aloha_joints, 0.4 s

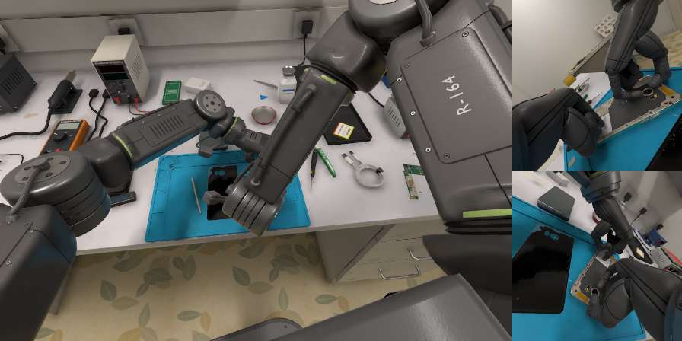R joints 115 12 -139 134 60 -76 167, 388 -110 6, 6 6 -100, 78 -63 1, 4, tips 14 29 90, 15 53 91, 6 38 53, -9 36 47, -18 35 43. L joints 76 -1 -92 52 134 -66 -81, 467 -155 17, -18 -22 -96, 46 84 -28, 0, tips 17 -37 67, 14 -42 105, 5 -36 62, -8 -34 55, -18 -32 50. Torso joints 590. Base. Head -17 52. Camera 122 -20 494, 59 -18 -79, -29 -96 0
[1.319, -0.021, -1.603, 0.915, 2.332, -1.146, -1.409, 0.00, 0.017, -0.037, 0.067, 0.014, -0.042, 0.105, 0.005, -0.036, 0.062, -0.008, -0.034, 0.055, -0.018, -0.032, 0.050, 2.015, 0.204, -2.431, 2.343, 1.041, -1.331, 2.918, 0.04, 0.014, 0.029, 0.090, 0.015, 0.053, 0.091, 0.006, 0.038, 0.053, -0.009, 0.036, 0.047, -0.018, 0.035, 0.043, 0.590, 0.000, 0.000, 0.000, -0.294, 0.910]

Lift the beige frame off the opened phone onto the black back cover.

[1.305, -0.032, -1.612, 0.901, 2.323, -1.139, -1.418, 0.00, 0.017, -0.037, 0.067, 0.012, -0.053, 0.107, 0.005, -0.036, 0.062, -0.008, -0.034, 0.055, -0.019, -0.032, 0.051, 2.033, 0.217, -2.422, 2.350, 1.057, -1.328, 2.902, 0.00, 0.019, 0.055, 0.070, 0.022, 0.027, 0.069, 0.006, 0.038, 0.053, -0.009, 0.036, 0.046, -0.018, 0.035, 0.042, 0.589, 0.000, 0.000, 0.000, -0.296, 0.909]
